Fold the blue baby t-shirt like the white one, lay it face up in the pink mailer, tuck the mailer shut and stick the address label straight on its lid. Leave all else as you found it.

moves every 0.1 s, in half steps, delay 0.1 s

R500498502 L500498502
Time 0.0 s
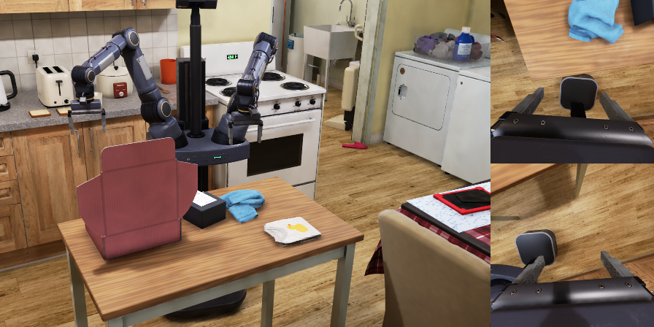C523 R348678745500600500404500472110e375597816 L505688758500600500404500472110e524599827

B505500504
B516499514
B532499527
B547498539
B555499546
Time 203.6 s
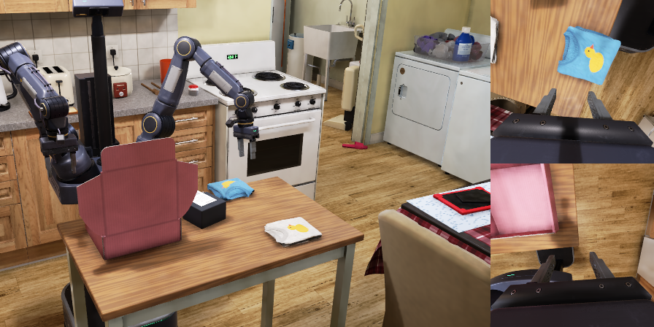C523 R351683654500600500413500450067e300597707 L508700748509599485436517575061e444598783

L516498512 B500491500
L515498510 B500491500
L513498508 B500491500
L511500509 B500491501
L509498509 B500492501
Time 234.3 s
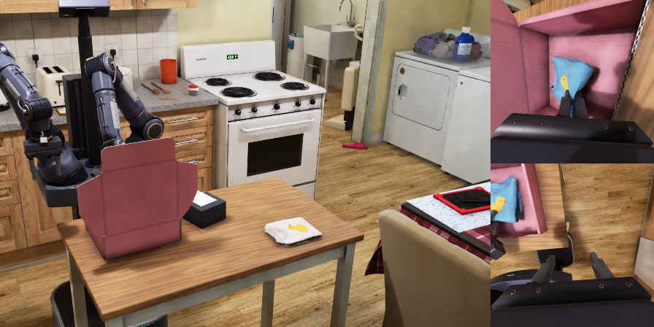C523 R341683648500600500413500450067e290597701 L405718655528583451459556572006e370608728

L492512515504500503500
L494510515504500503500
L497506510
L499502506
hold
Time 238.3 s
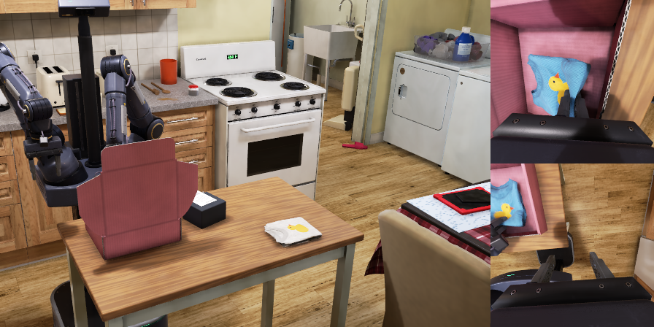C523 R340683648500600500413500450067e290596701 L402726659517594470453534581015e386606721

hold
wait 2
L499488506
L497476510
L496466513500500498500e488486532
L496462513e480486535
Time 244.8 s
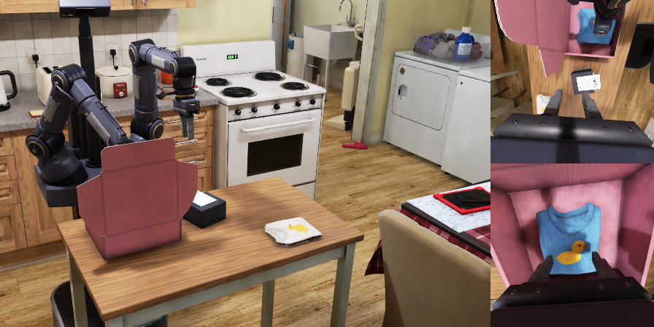C523 R406720654500600500413499450076e356609682 L457651667508599486451516586039e407595741

R498538502 L501492490e492510471
R500534502 L501496492502500500500
R500530500 L499496494502500500500
R498518500
hold
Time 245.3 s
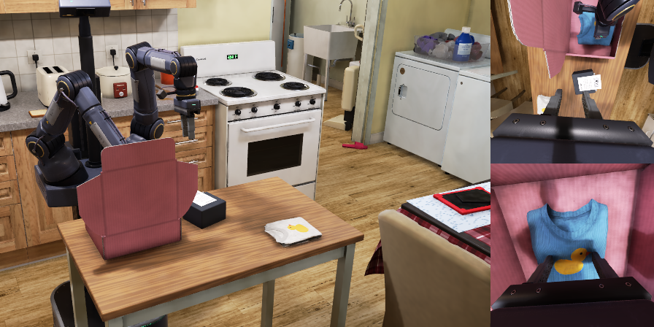C523 R406730654500600500413500450076e361613680 L457650664507599488451514586039e406597734

hold
hold
hold
hold
hold
L498498500
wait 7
R498502502
hold
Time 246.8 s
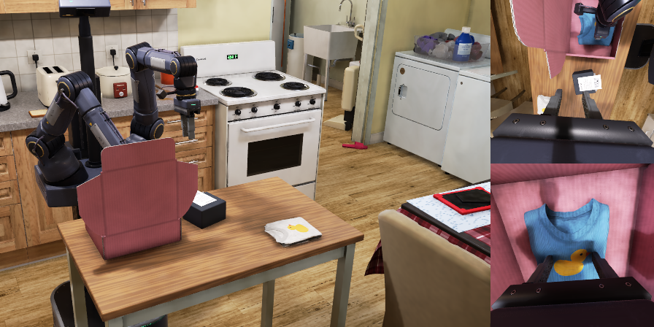C523 R406731654500600500413500450076e361613680 L457650664507599488451514586039e406597734

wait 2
R500500498
R501500496
R503500494
R505500491
R505500489
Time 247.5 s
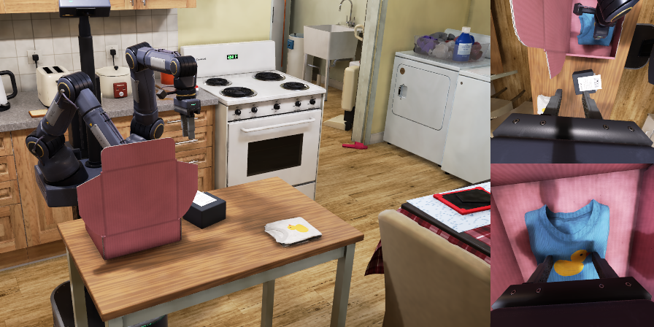C523 R407731653500600500413500450076e361614679 L457650664507599488451514586039e406597734

R505502489
R505500491
R503500492
R503500492
R505500491
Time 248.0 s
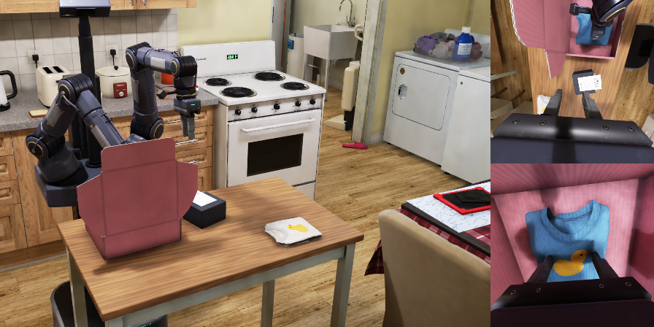C523 R408731650500600500413500450076e362615678 L457650664507599488451514586039e406597734

R505500493
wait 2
R498500500
hold
R498492500
R498478502
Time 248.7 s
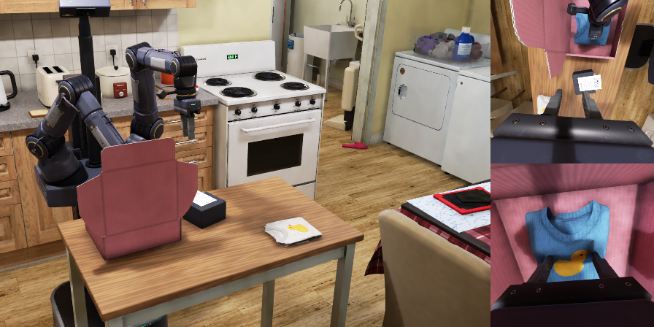C523 R409731649500600500413500450076e362616677 L457650664507599488451514586039e406597734

R496468503 L496498503
R496460503
R496456501
R494454501
R492452501500496500500
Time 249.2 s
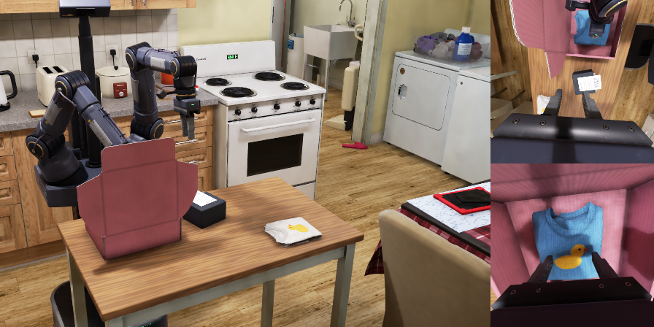C523 R409723649500600500413500450076e358612679 L457650664507599488451514586039e406597734

R490448499500488500500
R488444498500480500495
R483442494500476500500
R477442491500476500490
R470438488500474500500
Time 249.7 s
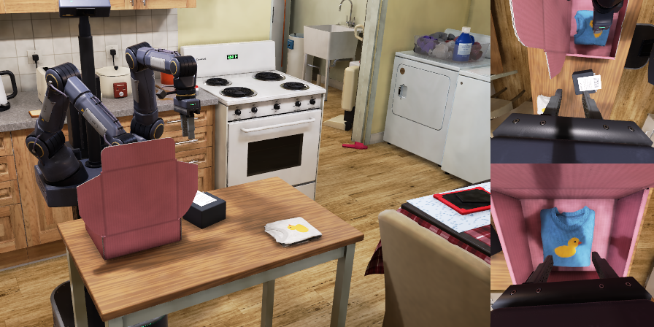C523 R406710648500600500420500440076e350606681 L457650664507599488451514586039e406597734

R466438486500472500486
R464436485500472500500
R461438483500472500495
R461438481500470500500
R461440481500470500496
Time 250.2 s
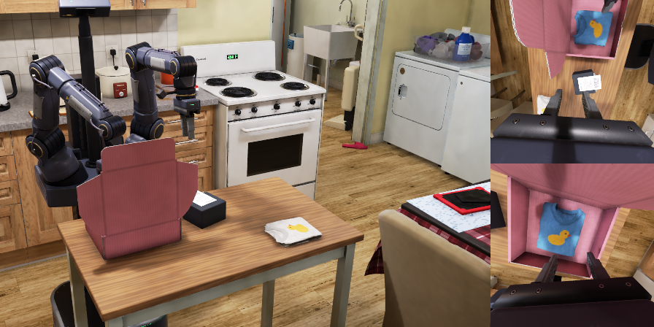C523 R398694644500600500437500423057e337601682 L457650664507599488451514586039e406597734

R463442481500468502500
R463444477500468502497
R462442473500466500500
R460442469500466500496
R459442465500464500500
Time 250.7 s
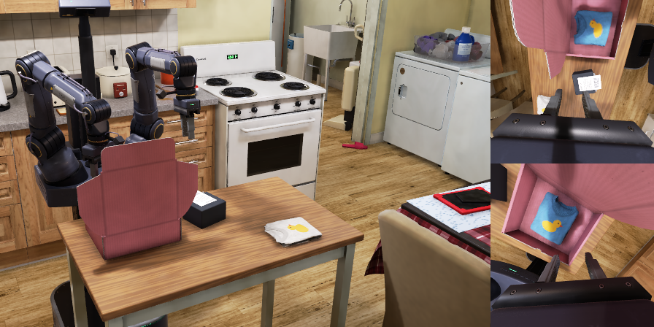C523 R388679638500600500461500408050e326599682 L457650664507599488451514586039e406597734

R461444461500466500497
R462446457500466500500
R466450456500466500497
R472456455500466500500
R476462457498468500497
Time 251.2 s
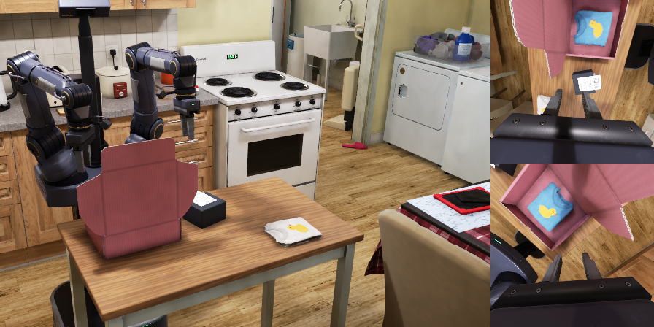C523 R378665628501600500492500400040e320599681 L457650664507599488451514586039e406597734

R482468458498468502500
R491474461500470502497
R499482462500472500500
R503488461500472498500
R507492463499474496500
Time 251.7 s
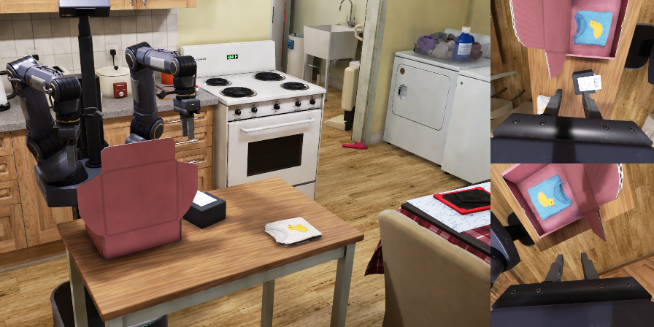C523 R374657616500600500519500402034e322602675 L457650664507599488451514586039e406597734

R511496462501476494500
R515498462503478494500
R517496459503480494500
R517496461501482494500
R517498463501482494500
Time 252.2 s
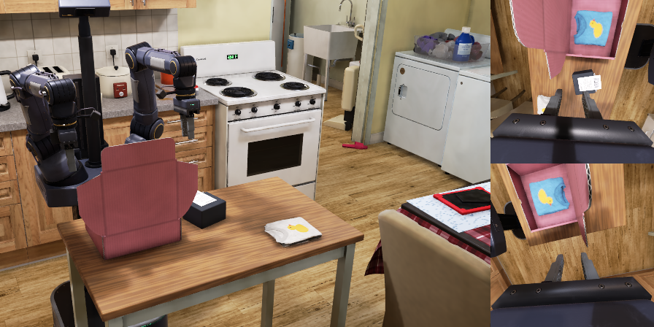C523 R377656606505600503540501408034e328608667 L457650664507599488451514586039e406597734

R516498468501484496500
R513498476499488496500
R507500489500494498500
hold
hold
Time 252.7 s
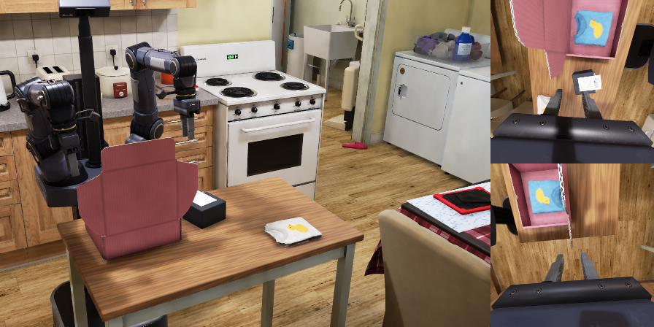C523 R381656598508600504551500414034e334615659 L457650664507599488451514586039e406597734

hold
hold
L499494504
L499486506496498501500
L497474508494498499500
L493466511492496499500
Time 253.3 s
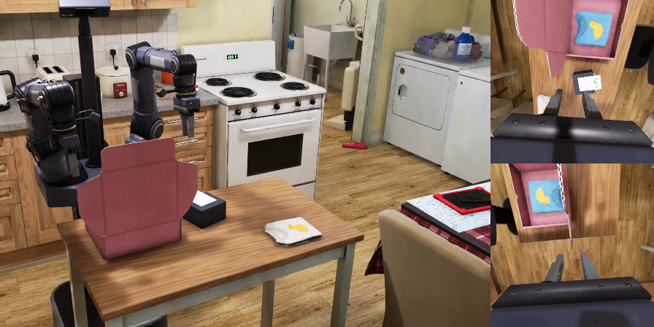C523 R381656598508600504550500414034e334615659 L457648664507599486450516585039e406597735

L492458515490496499500e491492523
L492450519488496500500e490490532
L491442523486494500500e491488540
L492436529484494500500e494488545
L492434533482492502500e497488551
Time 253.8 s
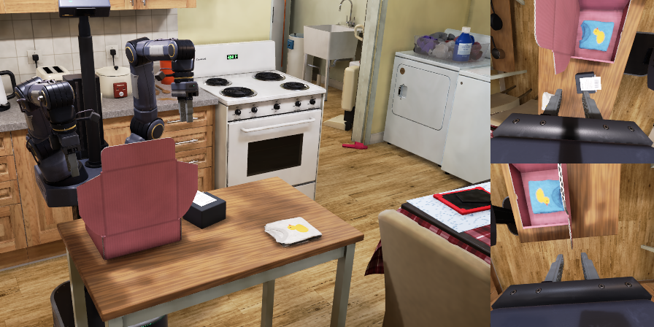C523 R381656598508600504550500414034e334615659 L455636669508597476447525581039e404594743

L495434537480492505500e501490556
L496434543479492509500e506490560
L498438547477492511500e512494563
L503442550478492513500e521496566
L507450552478494517500e529500565
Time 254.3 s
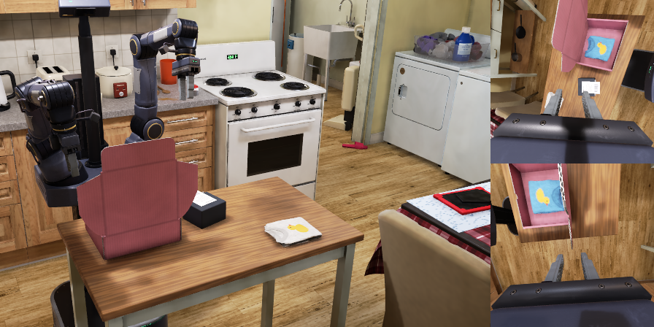C523 R381656598508600504550500414034e334615659 L454619679504591459439535571039e405591759

L511458551481494521500e536502562
L514470547483494524500e544506557
L520482542485494526500e553510551
L525494535488496528500e561516546
L530502528490498528500e568518537
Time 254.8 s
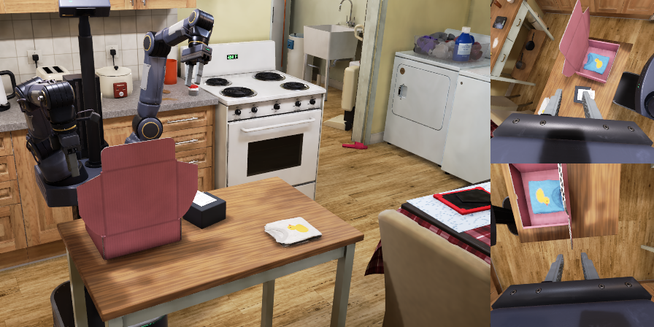C523 R381656598508600504550500414034e334615659 L459611690489583445429532562039e415592775

L537508521493500523500e574522526
R498498502 L546514512496502517500e578524514
L553520503497504510500e579526500
L551528491501506508500e575526486
L548538480505506505500e571528472
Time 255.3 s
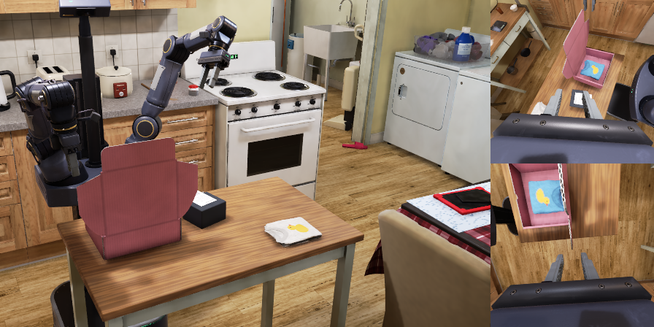C523 R381656598508600504550500414034e334615659 L471614693475577442425523562039e433598780

L542546466509508505500e567528457
L535552459512508502500e559526446
L524558450514510500500e550524437
L513560446516510498500e539524432
L504562439520510497500e532524423
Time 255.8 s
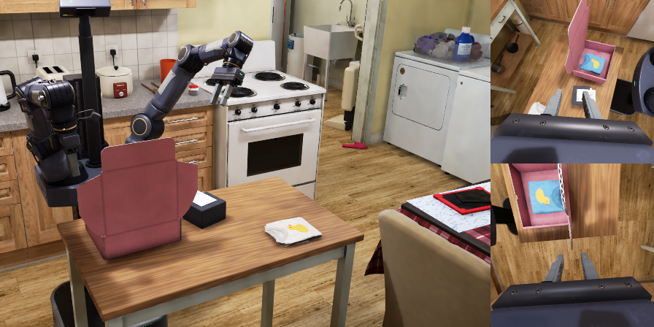C523 R381656598508600504550500414034e334615659 L480628682468582452430514570039e449605769

L496560438519510493500e522520420
L488558437521510491500e509518418
L482554440521510489500e499518419
L476548443520510487500e493516420
L473542447518510485500e486514425
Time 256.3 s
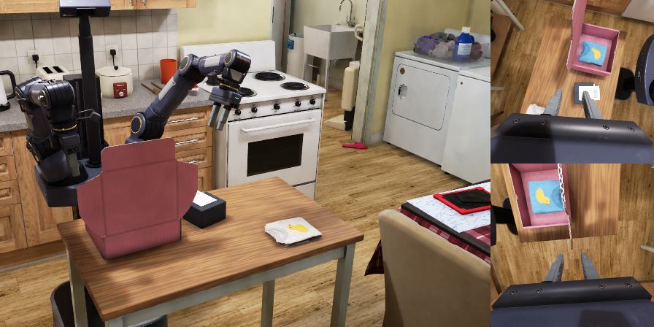C523 R381656598508600504550500414034e334614659 L478643666471591471437504578039e454610748

L469536452516510486500e480512428
L468530456516510484500e475512433
L468526460514508484500e474512441
L469522464512508484500e473510445
L472516469510508487500e474508453
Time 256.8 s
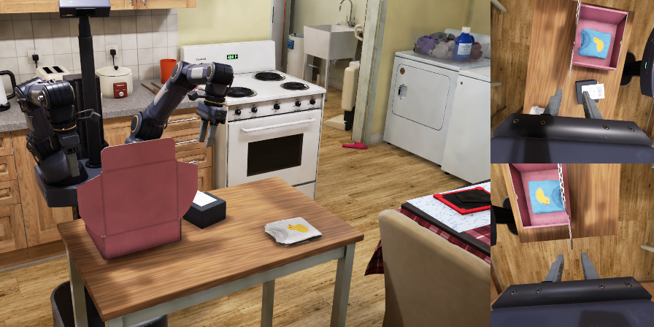C523 R381656598508600504550500414034e334615660 L470652654482597487444501583039e448613731

L475512477509506489500e476508459
L479510481509506489500e477510467
L482506486507504491500
L485502490503504494500
L491502495501502496500
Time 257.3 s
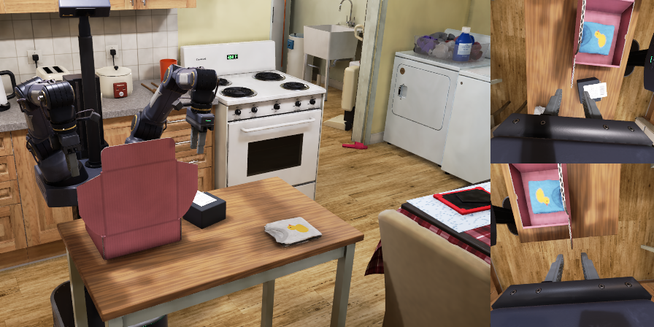C523 R381656598508600504550500414034e334614660 L465655648491599495449499586039e442614722

hold
hold
hold
R503508506500500500497 L496508501500500500496
R509516509500500500493 L494518501
R511526511 L492526499
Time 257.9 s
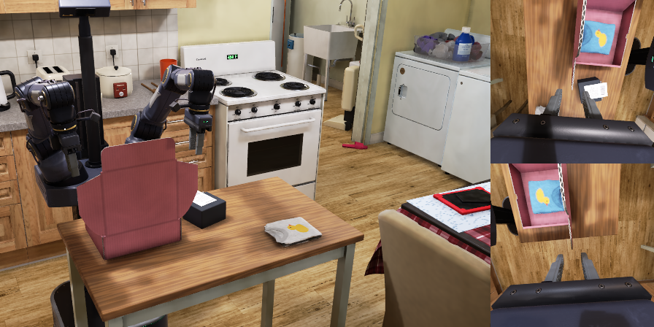C523 R381656598508600504550500414034e334614660 L464656647492600496449500586039e441614721

R513530510500500500489 L492532499
R511536509 L492538499500500498496
R511538509500500500497 L492540499
R507540507 L492538499500500500496
R505536505 L494536499
